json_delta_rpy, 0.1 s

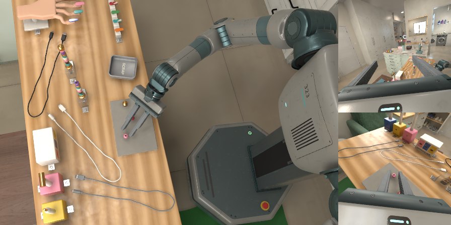R 596 -128 860, 55 51 -66, 68 -73 0, 28. L 633 274 1283, 60 -80 -7, -80 -60 0, 128. Base. Camera 602 218 2115, -12 -30 -95, -99 13 9

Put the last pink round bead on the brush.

{"right": {"position": {"x": 2.3, "y": 2.9, "z": -5.1}}}
